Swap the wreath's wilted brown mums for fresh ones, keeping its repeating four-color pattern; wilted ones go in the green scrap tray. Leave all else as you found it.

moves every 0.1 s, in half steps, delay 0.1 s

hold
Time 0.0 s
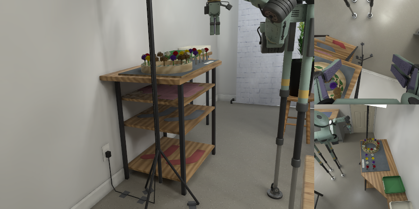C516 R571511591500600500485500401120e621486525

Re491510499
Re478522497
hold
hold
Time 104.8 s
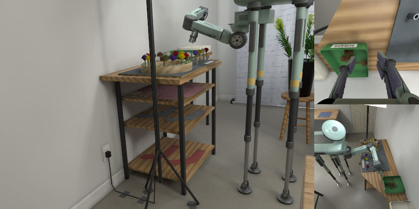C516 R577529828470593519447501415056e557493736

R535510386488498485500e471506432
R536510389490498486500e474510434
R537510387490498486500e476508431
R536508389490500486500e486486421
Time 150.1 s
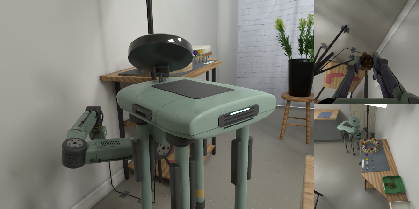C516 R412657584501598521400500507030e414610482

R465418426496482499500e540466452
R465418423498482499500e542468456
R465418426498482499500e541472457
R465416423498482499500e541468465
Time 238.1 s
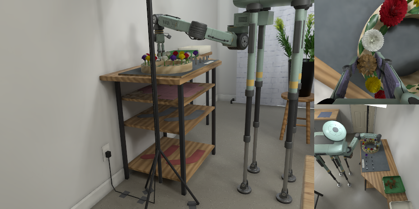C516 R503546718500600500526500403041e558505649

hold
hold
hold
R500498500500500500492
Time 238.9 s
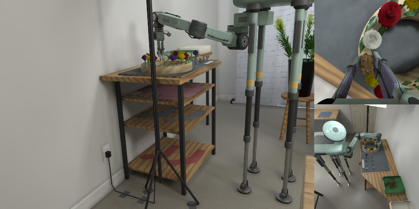C516 R503541718500600500526500403030e558504650

R500406500e503450524
R500408500e507448526
R502426501
R502452501
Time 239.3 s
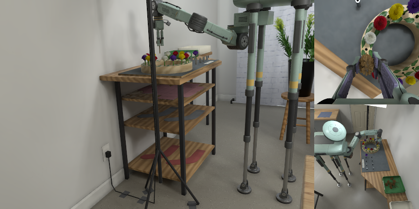C516 R503522718500600500526500403030e559495654

R500478500
hold
R498500499
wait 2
R507502522499504502500
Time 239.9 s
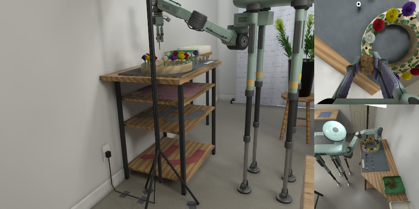C516 R503518718500600500526500403030e559492657

R515502546498510506500
R524502579496516509500e490488529
R531502598498518511500e485486540
R535502610499522512500e482488548
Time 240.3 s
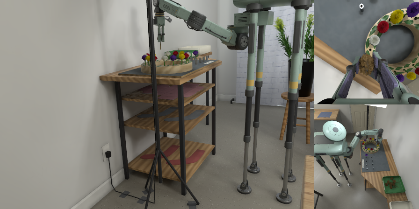C516 R505518726496600499520500402030e558491660

R534504612501522513500e482492553
R535504613500522514500e482490560
R535504610500522514500e482492563
R534502607501522513500e485490565
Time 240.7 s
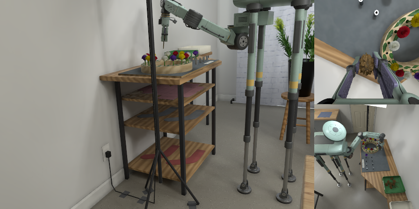C516 R512519749487599499505500400030e554488671

R534502612502522511500e488490572
R535502610501522513500e490490573
R535502610503522514500e491492574
R535502613503522514500e495494576
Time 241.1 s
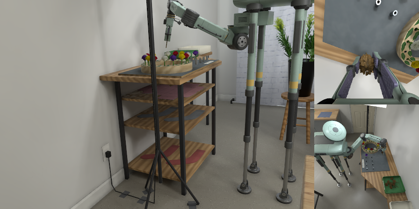C516 R519519771479598502490500401030e552486685

R535502613504522512500e490512583
R534504612504522512500e490522587
R534504612506524513500
R533504609506522513500
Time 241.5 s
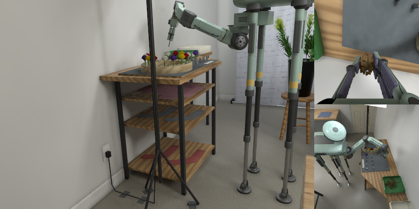C516 R527520794471595507474500403030e550488703

R536502611506522513500
R535502610506522513500e517500579
R535502613507524512500e518512582
R535502610507522512500e518526582
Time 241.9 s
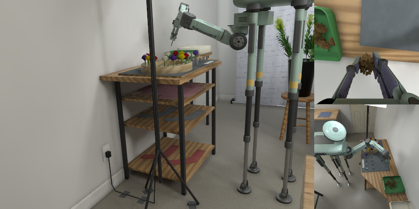C516 R534521816464592515460499409030e552489720

R534504612507522512500e522526582
R533504609508522513500e528514577
R535502610509522511500e534510571
R535502610509522511500e539512572
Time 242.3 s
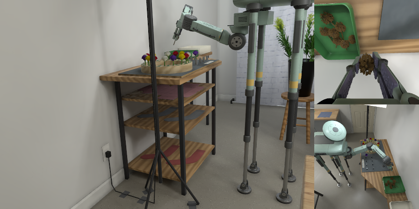C516 R542521839460588525446499416030e558493738

R534504612509522511500e543514572
R534508612509522511500e547518570
R531514608511522509500e546522564
R530530599511522509500e538528554
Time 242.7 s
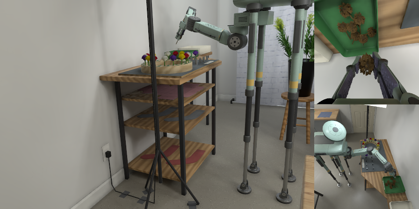C516 R549522862459584536434500425030e567496753

R528546591511520509500e531536547
R521566577508514506500e525542541
R516582559e522546536
R509592537e509546523
